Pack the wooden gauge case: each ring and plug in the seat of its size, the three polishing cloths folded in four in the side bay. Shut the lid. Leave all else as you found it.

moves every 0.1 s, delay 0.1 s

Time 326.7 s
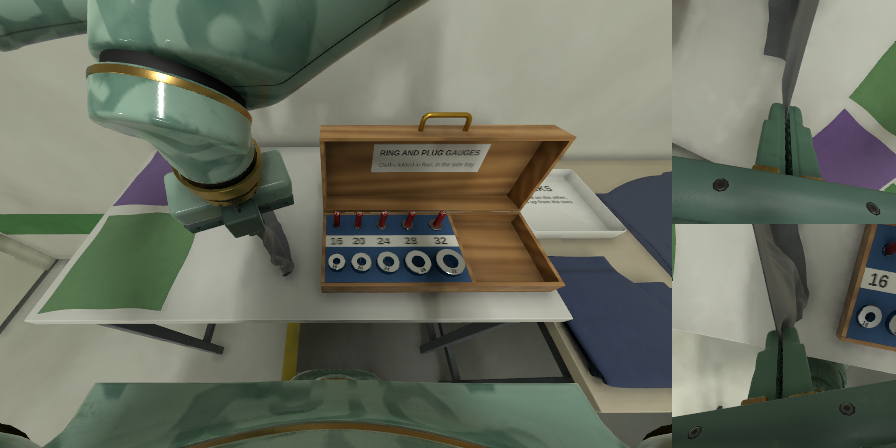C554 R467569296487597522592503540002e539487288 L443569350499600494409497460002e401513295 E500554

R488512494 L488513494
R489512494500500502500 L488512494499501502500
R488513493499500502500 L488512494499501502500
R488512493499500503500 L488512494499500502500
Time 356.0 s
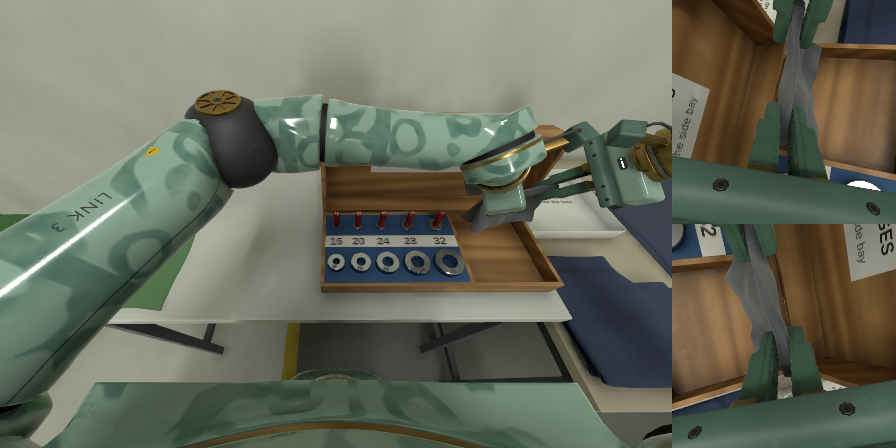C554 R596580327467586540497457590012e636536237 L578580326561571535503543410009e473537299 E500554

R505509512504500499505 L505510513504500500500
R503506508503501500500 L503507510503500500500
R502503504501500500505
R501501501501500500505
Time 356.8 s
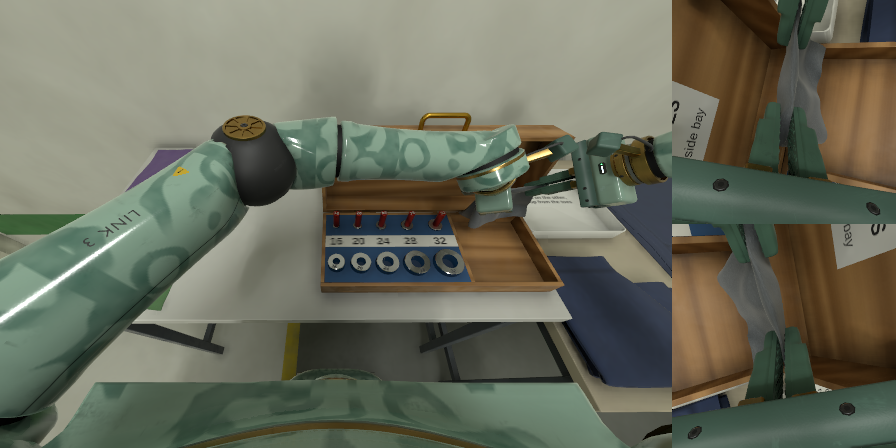C554 R599584332467584544497453588005e636536239 L580584331561569539503548412009e475540298 E500554

hold
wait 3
R500501500 L499501500e500508500
R499503500 L499503500
R498506500 L498505501
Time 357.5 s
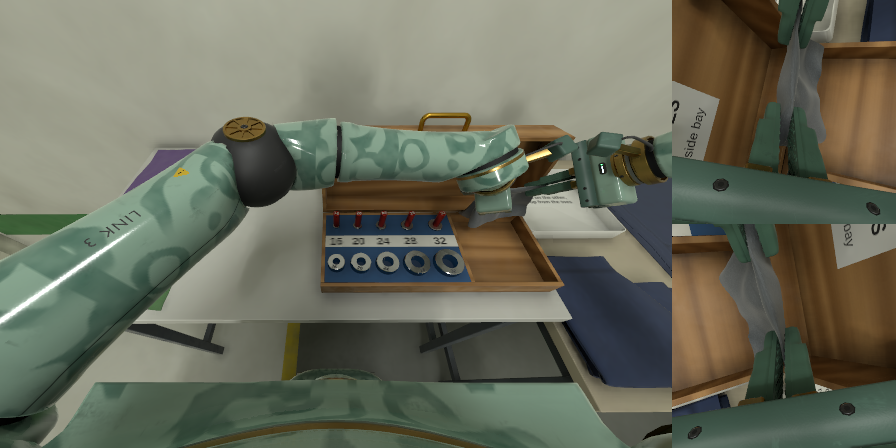C554 R599584332467584544497453588005e636536239 L580585331561569539503547412009e475542298 E500554

R498508501 L498507501
R498509501501500501500 L498508501
R497509501 L498508501
R497509499 L498509500
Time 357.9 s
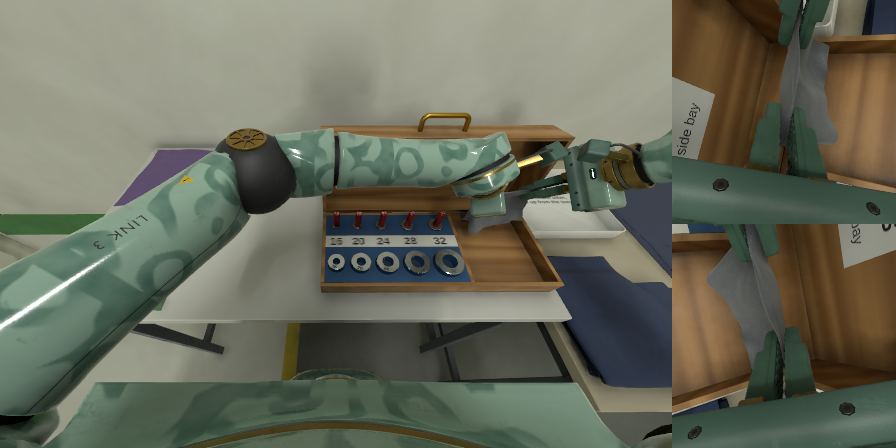C554 R598588333466583544498452588005e636536239 L579588332561569539503548412009e474544298 E500554

R497509498500501500500 L498509499
R498508496 L498508497
R499506494 L498506494
R500504491 L499504492
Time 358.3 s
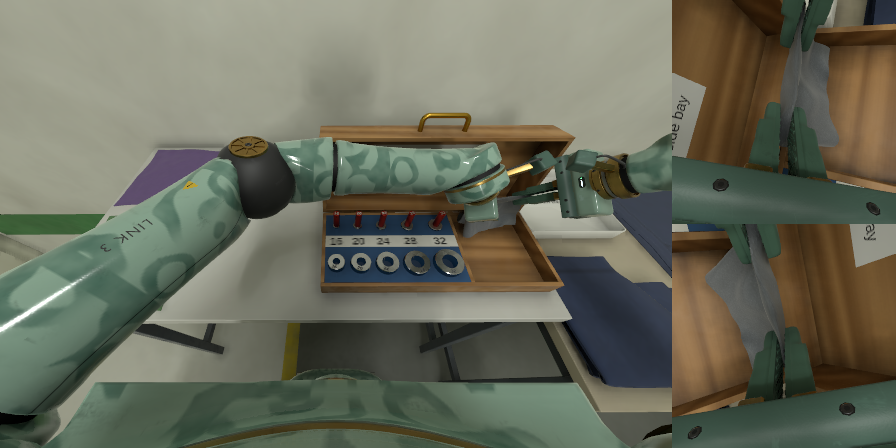C554 R597592332467583544498452588005e636537239 L579592331561569539503548412009e474546298 E500554

R500503490 L500503490
R500503490 L500503489
R499503490 L499503490
R499503489 L499503490
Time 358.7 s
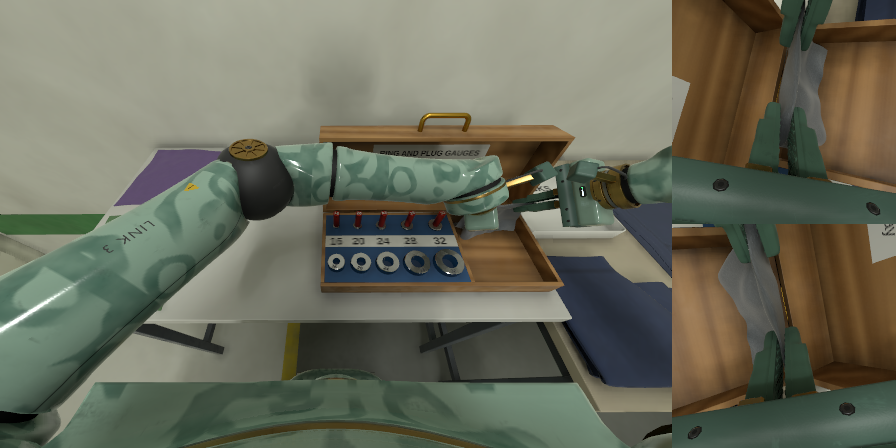C554 R597594328467583545498452588005e637538235 L578593327561569539503548412009e473547298 E500554

R500503490 L500503490
R500503490 L500504490
R500504491 L500504491
R500505491 L500505491
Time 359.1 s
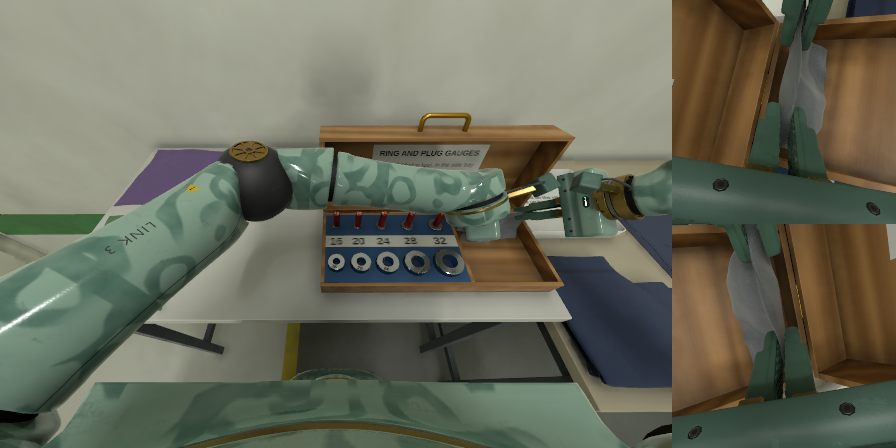C554 R597595324467583545498452588005e637539231 L578595323561569539503548412009e473548298 E500554

R500506491 L500506491
R500506492 L500506491
R499506492 L500506491
R499506492 L500506492
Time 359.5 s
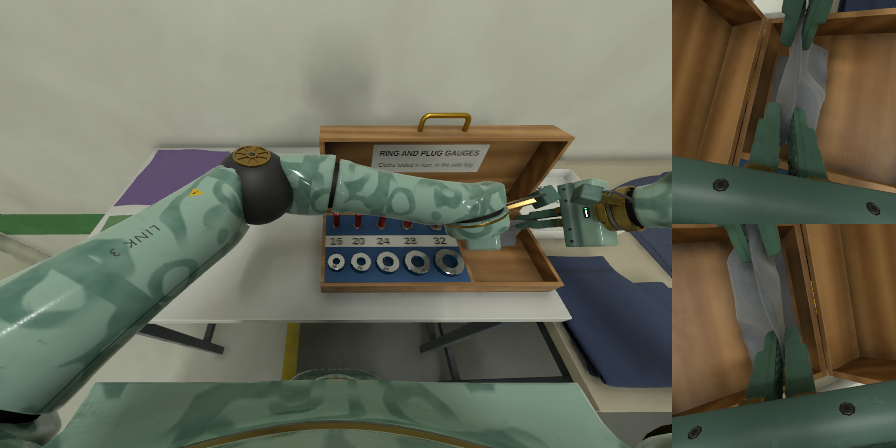C554 R597598320467583545498452588005e637539228 L579598320561569539503548412009e474549298 E500554

R500506492 L499506492
R500506491 L499506492
R500506491 L499506492
R500506492 L500506492
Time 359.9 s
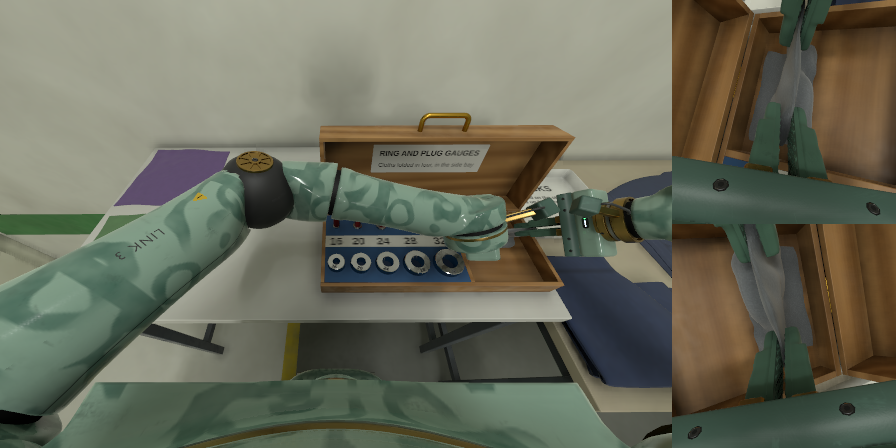C554 R597601317467583544498452588005e637539225 L579600317561569539503548412009e474551297 E500554

R500506492 L500506492
R500507492 L500507492
R500507492 L500506491
R500506492 L500506491
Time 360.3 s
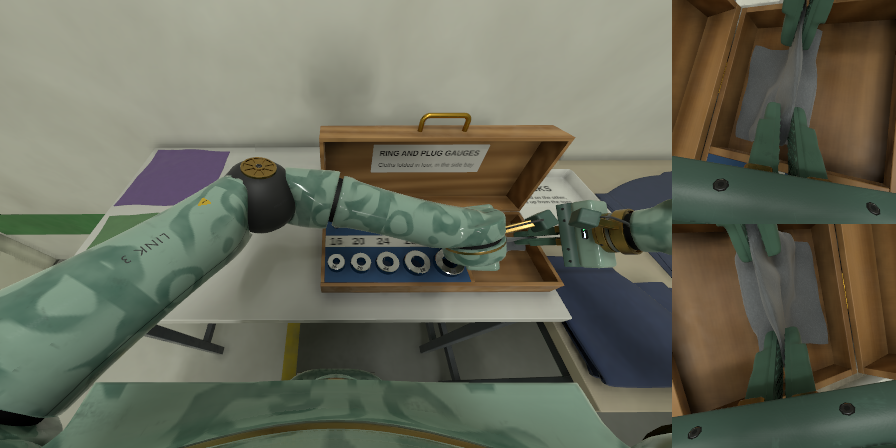C554 R597604314467583545498452588005e636540222 L579603313561569539503548412009e474553297 E500554

R499506492e498503493 L500506492
R499506492e499503493 L499507492
R500506492e499502493 L499506492
R500506492e498502494 L500505492
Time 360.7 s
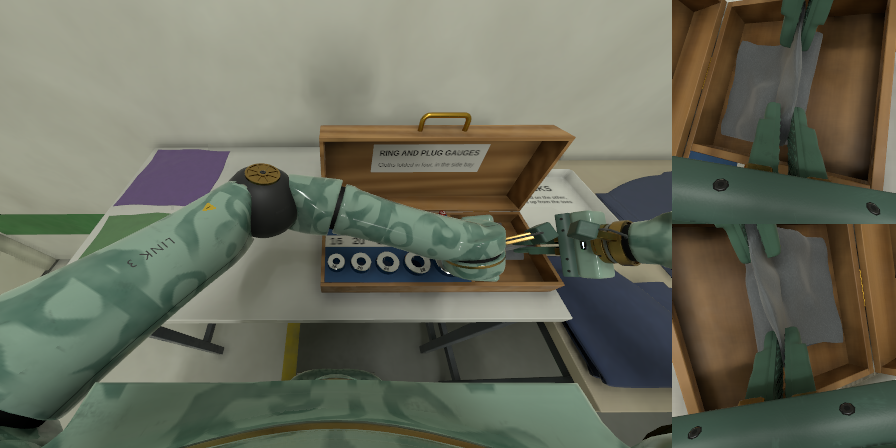C554 R597607310467583545498452588005e636540219 L579606310561569539503548412009e475554296 E500554

R500506492 L500506492
R500504493 L500505493
R500504494 L500504494e500507498
R500503496 L500503495e500507498
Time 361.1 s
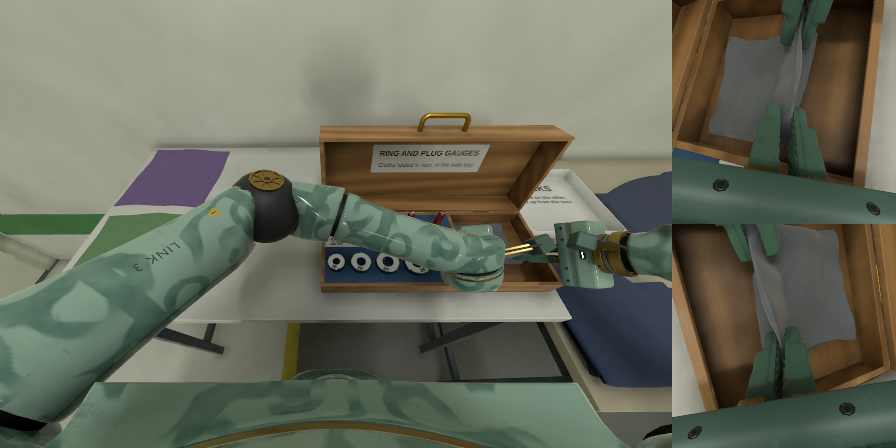C554 R597609307467583544498452588005e636541217 L579609307561569539503548412009e475556295 E500554

R500502497 L499502497e500505499
Le500501500
hold
hold
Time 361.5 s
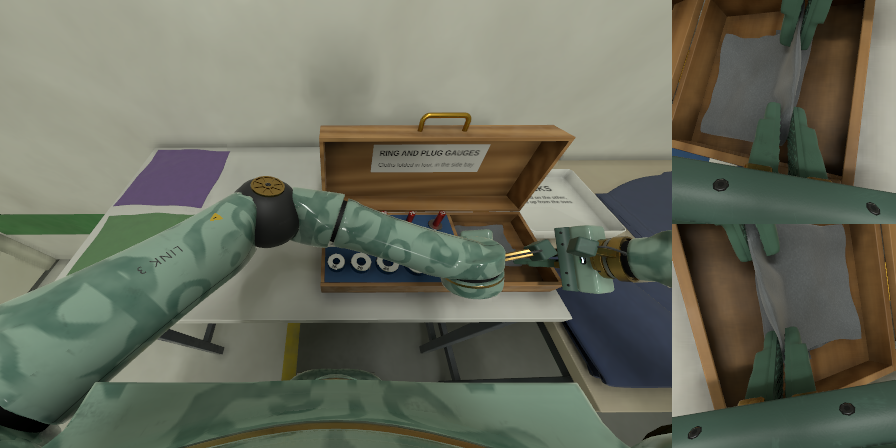C554 R597610307467583544498452588005e635541217 L579609306561569539503548412009e475557295 E500554

hold
R500500499499500500500 L500500499499500500500
R500500497 L500500497498500500500
R500500495498500500500 L500500495497500500500
R499500494497500500500 L500500494497500500500
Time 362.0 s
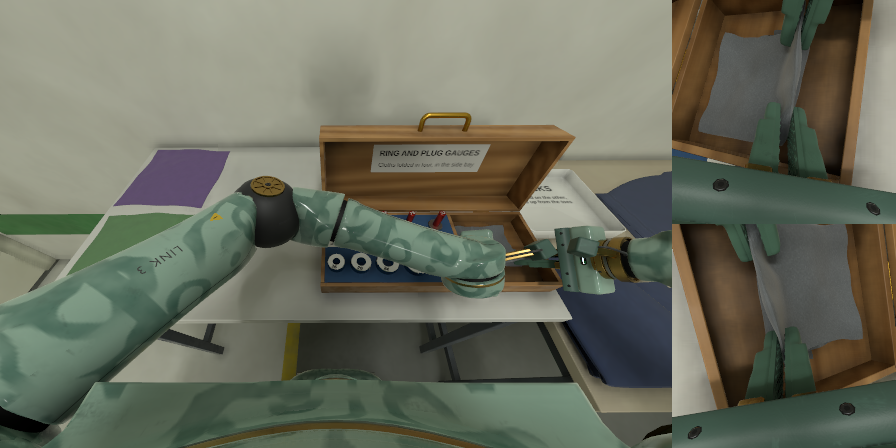C554 R597610305467584543498454589005e635541216 L579610305561570538503545411009e475557295 E500554

R499500494496500500500 L500500495497500500500
R500500494496500500500 L500500495497500500500
R500500495497500500500 L500500495497500500500
R500500496498500500500 L500500495498500500505
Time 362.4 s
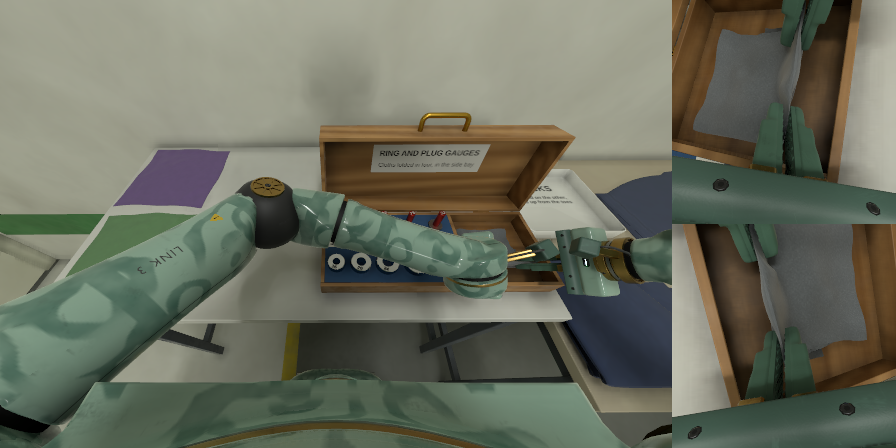C554 R597610303467586539498458591005e635541216 L579610303561571534503541409005e475558295 E500554

R500500496498500500500 L500500497498500500500
L500500498
L499500499
hold
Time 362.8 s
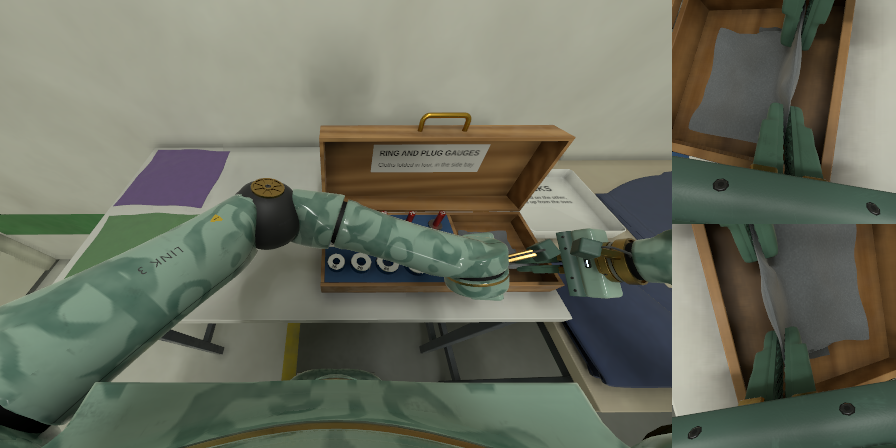C554 R597610302467587537498460592005e635540216 L579610302561572533503540408004e475558295 E500554

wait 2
R500500499500500500508 L500499499500500500508
L500499500
R499499500500499500510 L500499500500500500510
R499499501500499500504 L500499501500500500505
R500499501499500499493
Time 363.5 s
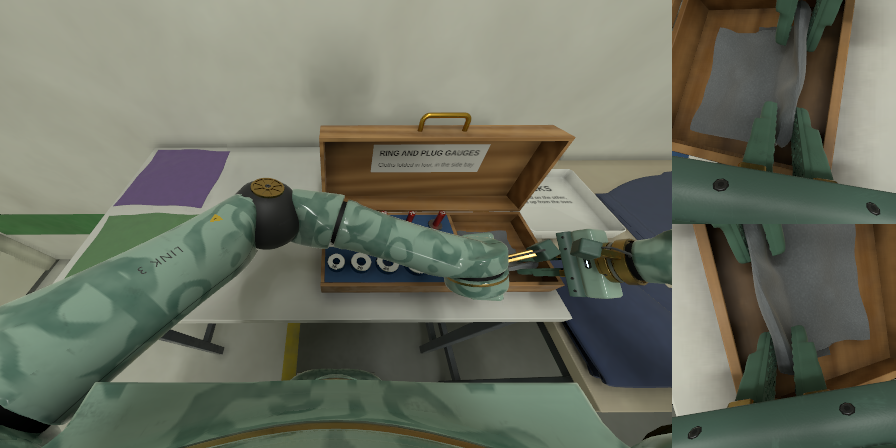C554 R597610302466587537498460592015e635540216 L579610302561572533503540408014e475558295 E500554

R500499501499500499493 L500499501500500500506
R499499501500500500505 L499499501500500500511
hold
R500499500500500500509 L500499501500500500504
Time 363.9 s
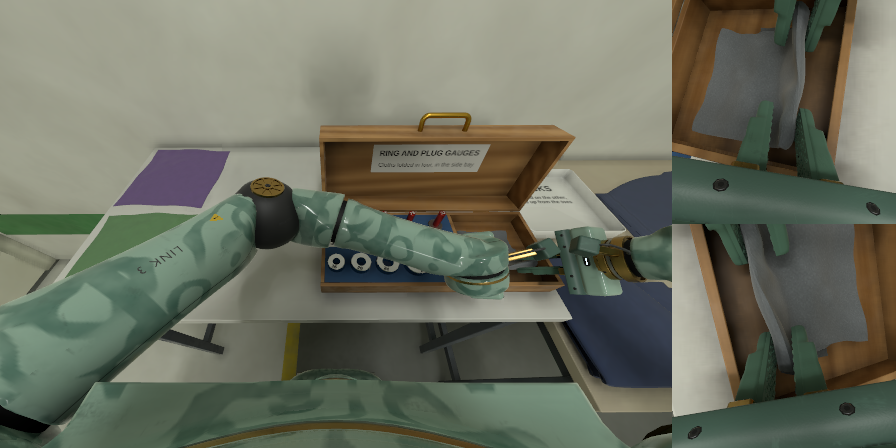C554 R597610303467587536498461592016e636540217 L579610302561572533503540408020e475558295 E500554

R500499500
hold
R499499500
hold
hold
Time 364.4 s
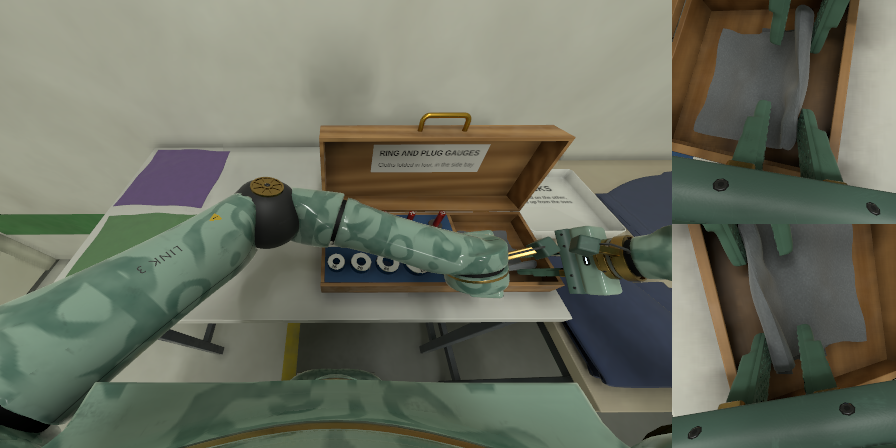C554 R597610303467587536497461592024e636540217 L579610303561572533503540408024e475558295 E500554

R500500500500500500503 L499500500500500500503
hold
hold
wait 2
R500496499 L500496499
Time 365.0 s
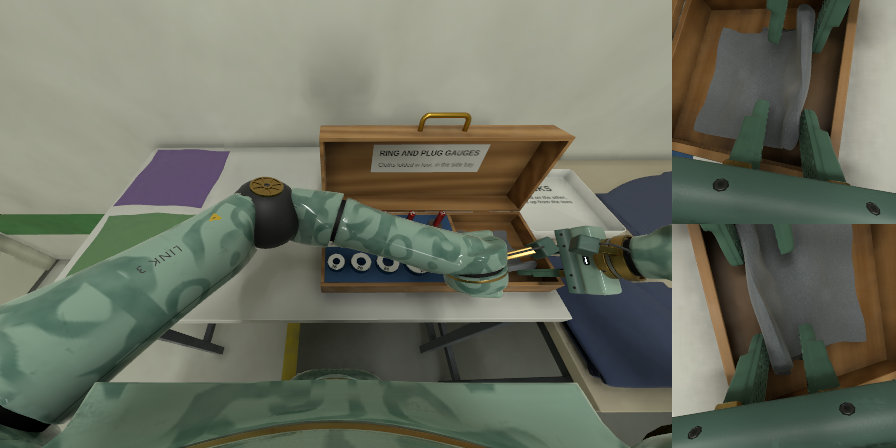C554 R597610303467587536497461592027e636540217 L579610303561572533503540408027e475558295 E500554

R500491499499500500500 L500492498499500500500
R500487498 L500487498498500500500
R499484498498500500500 L500484498498500500500
R499482498497500500500 L499482497498500500500
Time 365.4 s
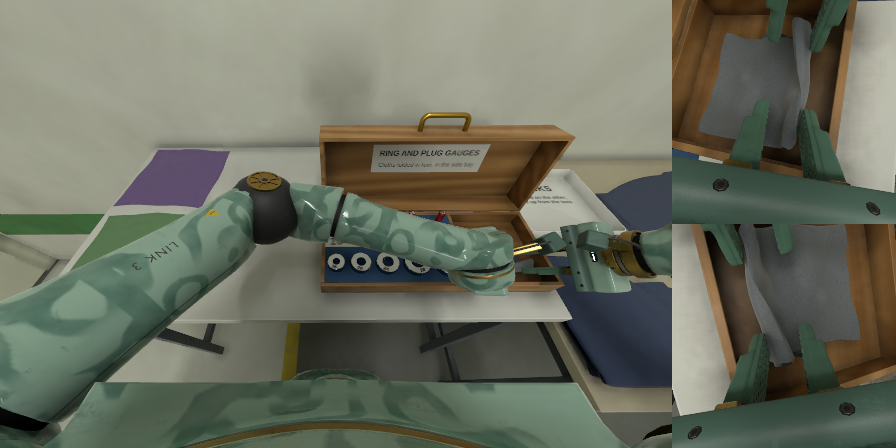C554 R597605302467588535498462593027e635540216 L579605302561573532503538407027e475555296 E500554

R499481498496500500500 L498482497497500500500
R500481498495500500500 L497481498495500500500
R499481500493500500500 L495482497494500500500
R498482501491500500500 L492483497492500500500
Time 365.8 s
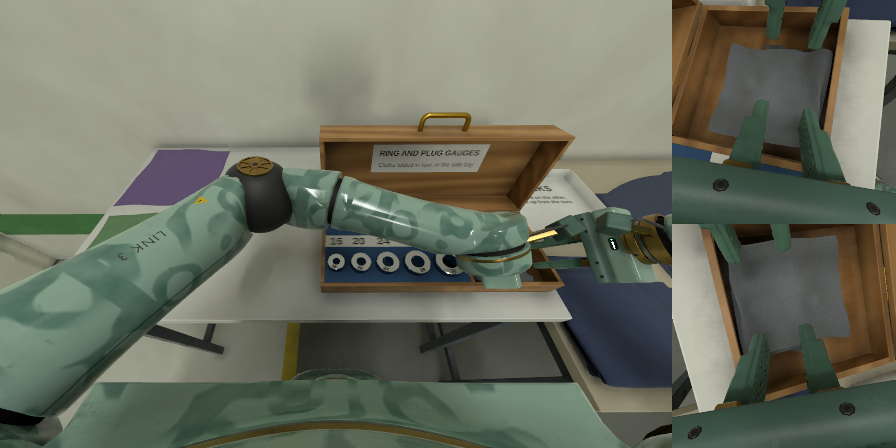C554 R597597302467590528498469595027e636539218 L578597301561575527503532405027e473551298 E500554

R497482502490500500500 L491484498491501500500
R498484502489500500500 L490485498490501500500
R498485502489500500503 L489485497489500500503
R498486503490500499500 L489486497489500500500
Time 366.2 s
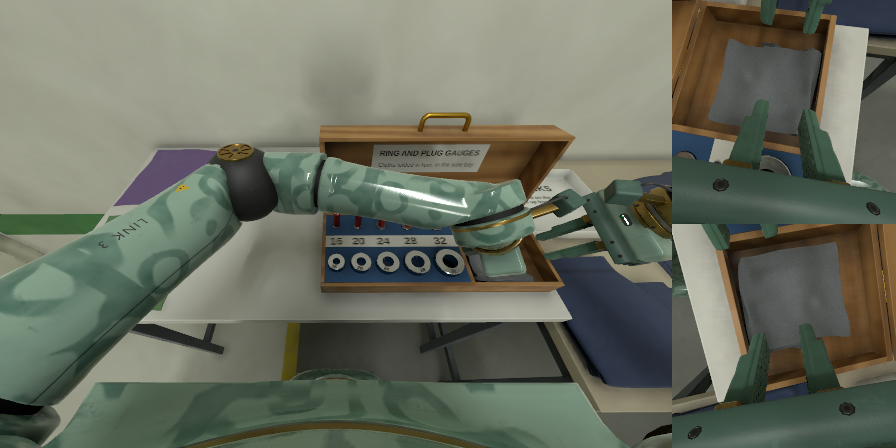C554 R596590303467593514498484599030e637537226 L573591300561578515502517402030e468549301 E500554

R498487503490500499500 L489486497490501500500
R498489502492500500500 L490488498491501500500
R498491501493500500500 L492490498492501500500
R499493500495500500500 L494493498494500500500
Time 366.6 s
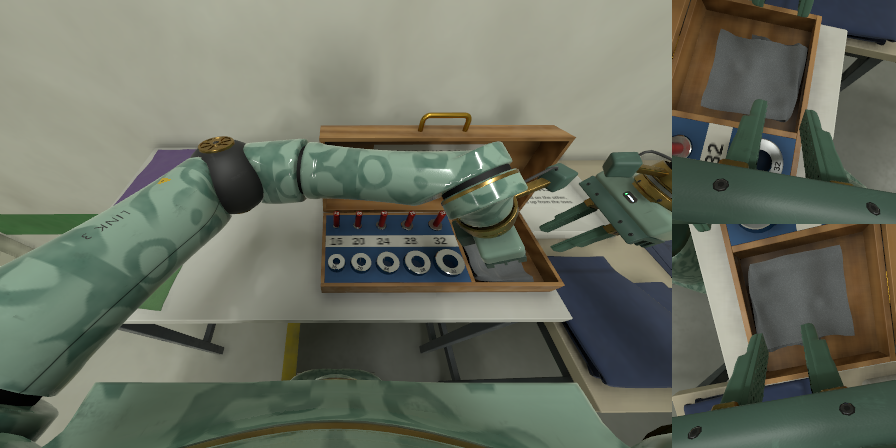C554 R596585304467594503498497600030e637536234 L569585299562579504501504400030e464549302 E500554

R499494501497500500500 L496495498496500500500
R500497500498500500500 L498497499498500500500
R500499500 L499498500
hold
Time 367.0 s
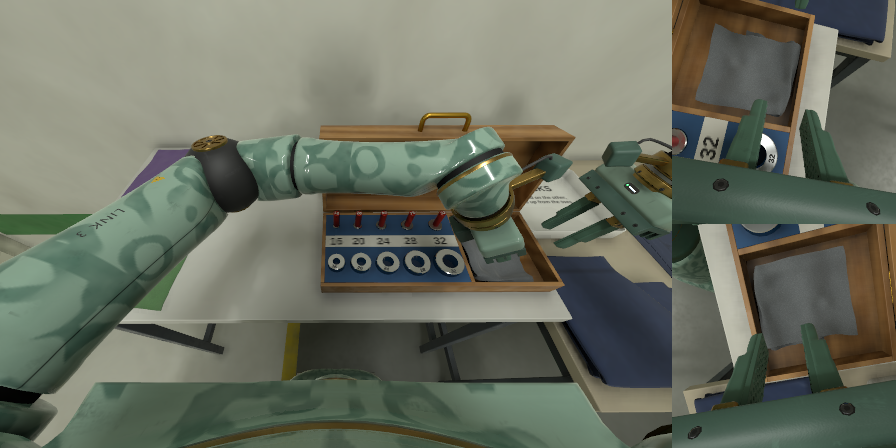C554 R596584304467594499498500600030e636536236 L568584298562579501501500400030e463548303 E500554

hold
hold
B499506500
B498518500
L497499499 B497530500
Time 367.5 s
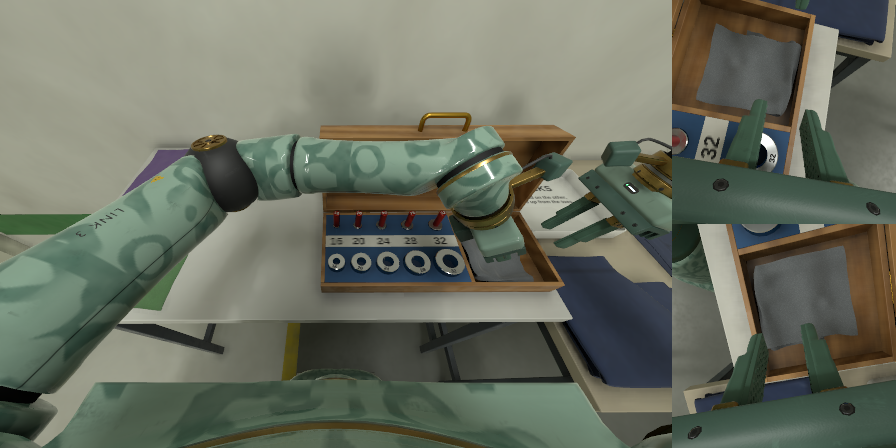C554 R595585304467594499498500600030e634536236 L568584298561579501501500400030e460548302 E500554

B496541500
B495550500
B495557500
B494559500
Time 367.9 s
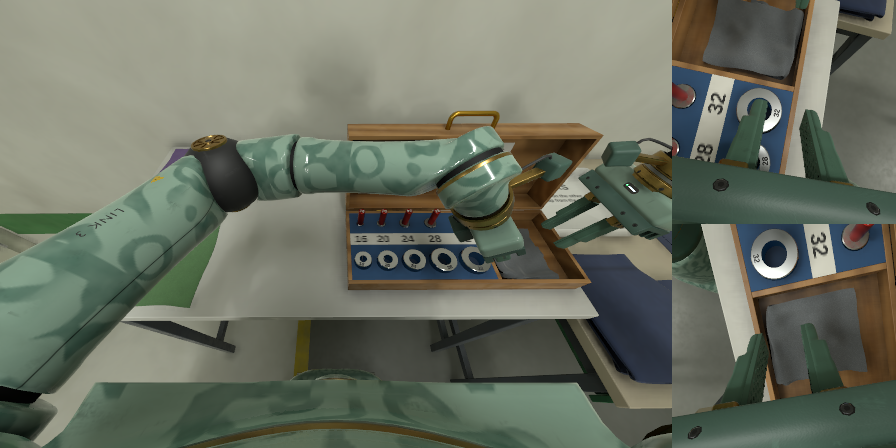C554 R595584304467594499498500600030e633536236 L568584298562579501501500400030e459548302 E500554

B494560500
B495555500
B495550500
B496541500
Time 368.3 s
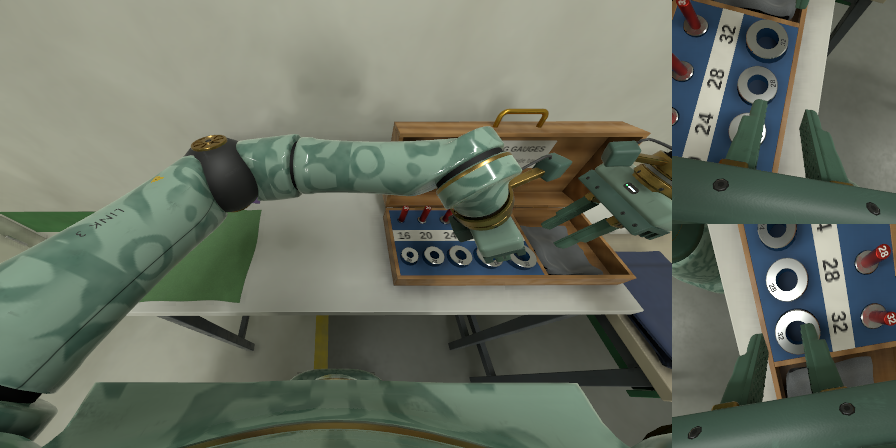C554 R596584304467595499498500600030e635536236 L568584298562579501501500400030e461548303 E500554

B497531500
B498518500
hold
hold
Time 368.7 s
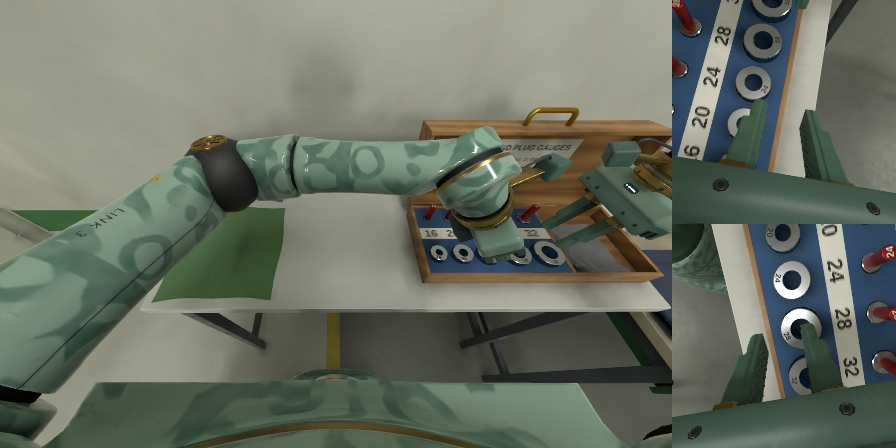C554 R596584304468595499498500600030e637536236 L568584298562579501501500400030e463549303 E500554

hold
hold
hold
hold
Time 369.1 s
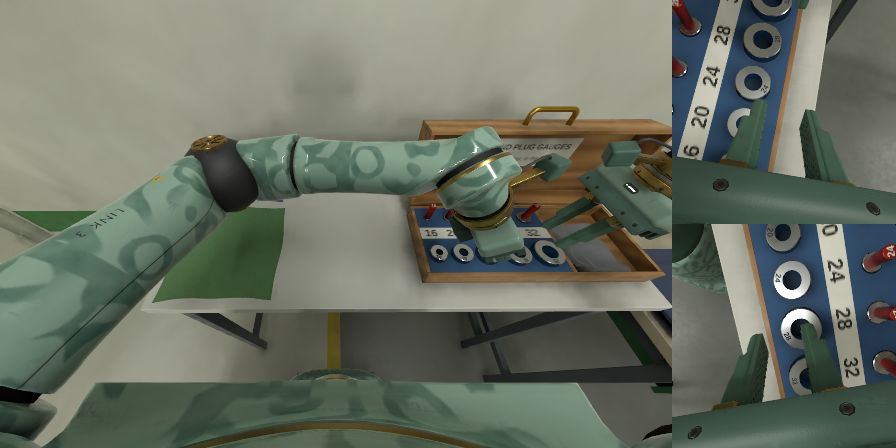C554 R596584304467594499498500600030e637536236 L568584298562579501501500400030e463548303 E500554

hold
R494499500 L491499500
R487498500500500500503 L481498501500500501503
R479497501500500499500 L470497503500500502500
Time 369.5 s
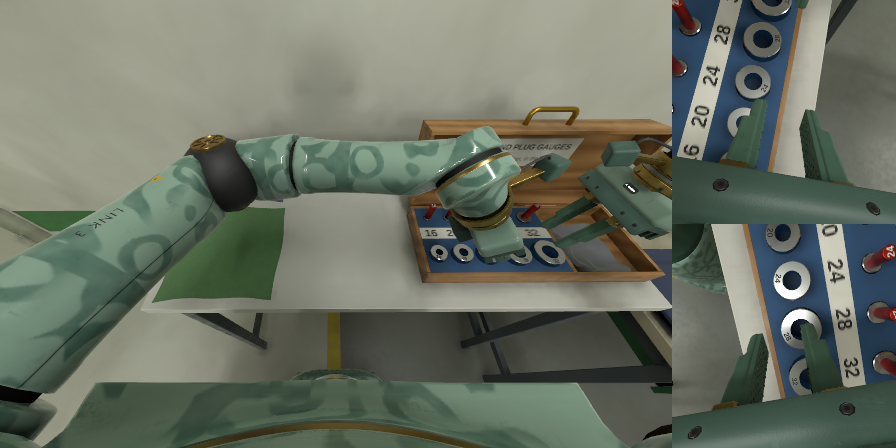C554 R594584304467594499498500600030e636536237 L566584299561579501501500400030e459548304 E500554

R474497501500500499505 L463497503500500503500
R470497501500500499500 L458497503500500503500
R469496501500500499500 L456497503499500504504
R469496501500500499500 L454496504499500504500
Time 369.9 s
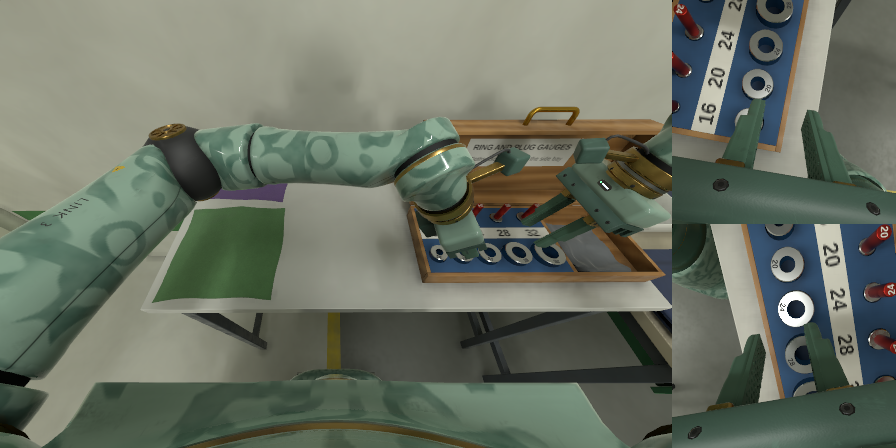C554 R583583305469595499498500600035e635535244 L550583300559581502502501400037e444546307 E500554

R469496502500500499504 L454496504499501504500
R469496501 L454497503500501504500
R469496501500500499500 L455497503500500504504
R470497501 L455497503499500504500
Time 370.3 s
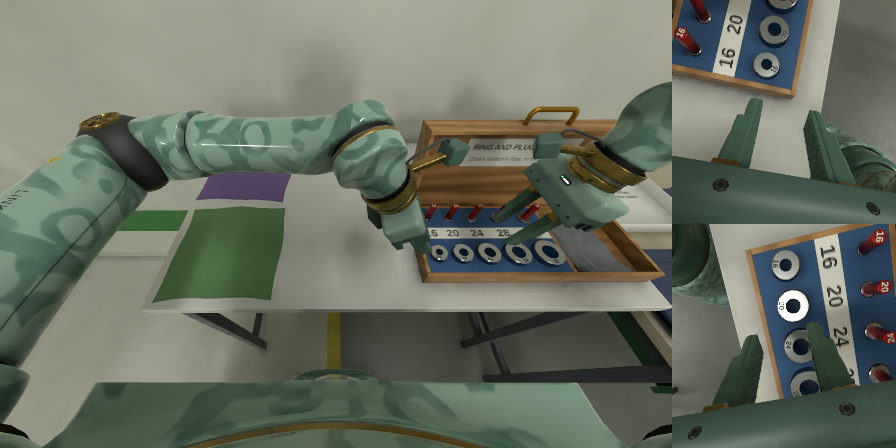C554 R570581305471596499499501600039e633534253 L531581302555584501501501400041e427543307 E500554

R469497501500500499503 L454497503499500504500
R469496502e488494527 L454496504499500504500
R469496502 L454496504500500504505
R469496501501500499500 L455496503500501504500
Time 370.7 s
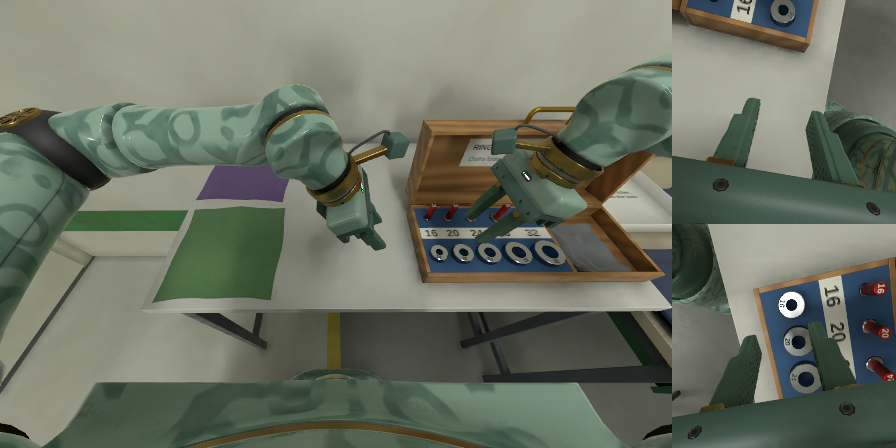C554 R557581307472596499499501600042e628533265 L511580304550586501502500400046e410540303 E500554

R469497500500500499505 L455497503499501504500e462498484
R464497502500500499500 L454497504499500504500
R459497503500500499503e474494536 L454498504500500504504
R457498503501500499500 L455499505500500503500
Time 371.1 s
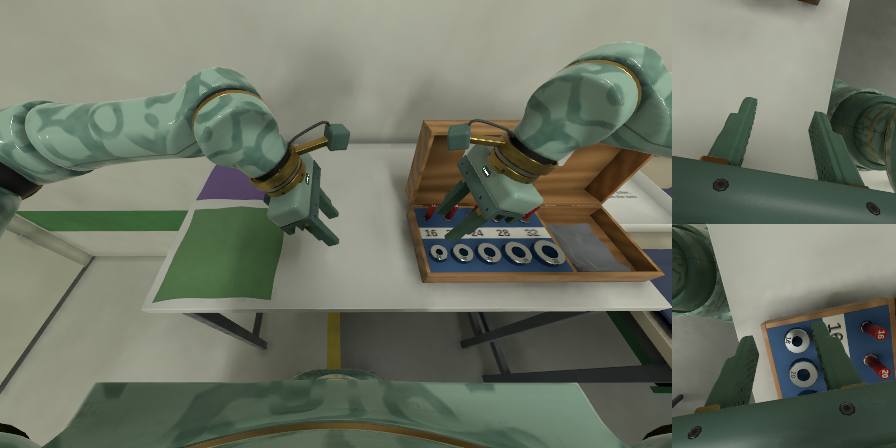C554 R542579307474597499499500600050e619531279 L492579305546589501501500400050e394538294 E500554

R457500502500500499500 L455502504499500504500
R456503503500500499500 L454504504499500504500
R457506504500500498505 L455506505500500504505
R457508504 L455509506500500504500
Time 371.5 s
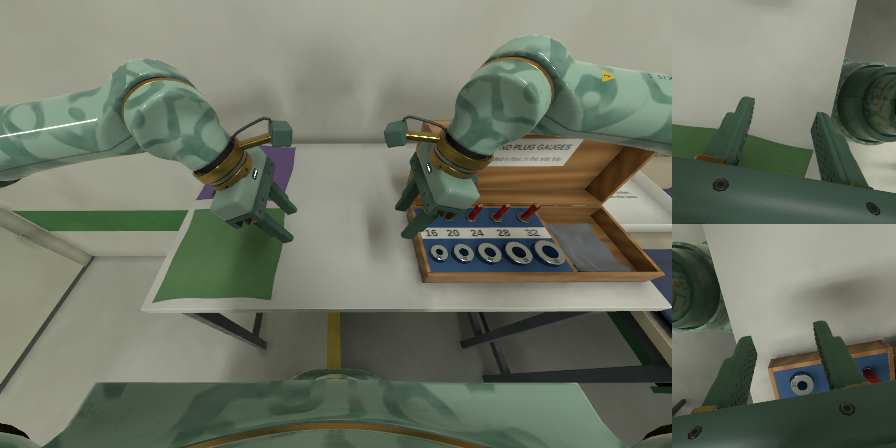C554 R523580309476597499499501600055e604530293 L473580307542591501501500400055e380538283 E500554

R458509504501500499503 L457510506500500504503
R458512505501500499500 L457512506500500505500
R458513505501500498500 L458513505500500505500
R459513506 L459513505499500504500
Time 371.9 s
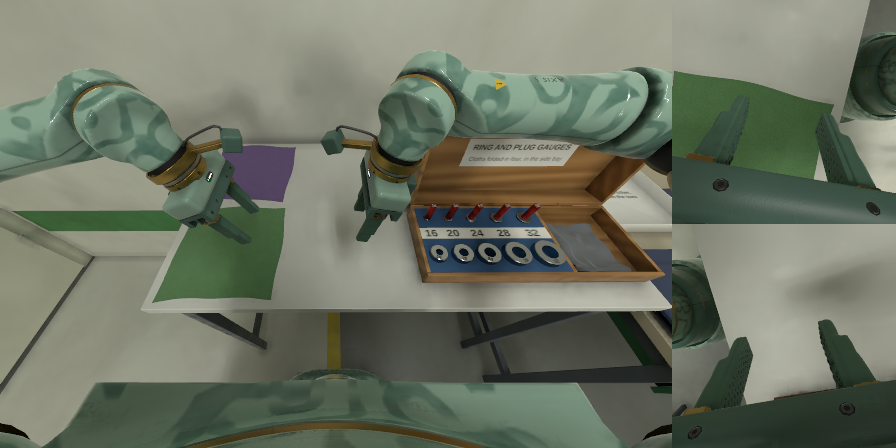C554 R505584311479598499499500600058e585532303 L454584310536593501501500400058e371538271 E500554

R459513505500499499505 L459513506499499504505
R459513506500499499500 L459513506500499504500
R459513506501500499500 L459513506500500504500
R459513506501500499500 L459513505500500504500
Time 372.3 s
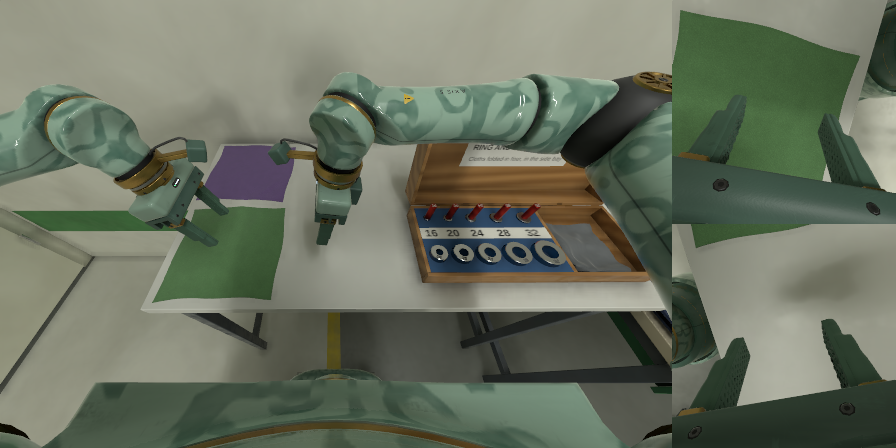C554 R487590313482598499498501600063e567534308 L437590312532595500502500400063e366538261 E500554

R459513505501500498505 L459513505500500504505
R460513505 L460513505500500504500
R462513505501500499500 L462512506500500504500
R467511505 L467510505500499504500
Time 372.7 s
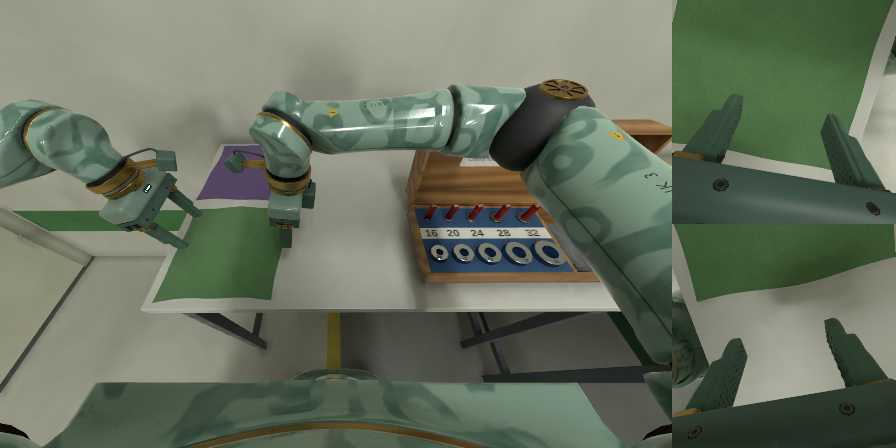C554 R470596316485599499498500600068e548537307 L419596314527596500502499400068e364539255 E500554

R473508505501499499500 L473508504500499503500
R480506504 L480506502501500503500
R486504502500500500503 L486504501501500502503
R493502501 L492502501500500501500
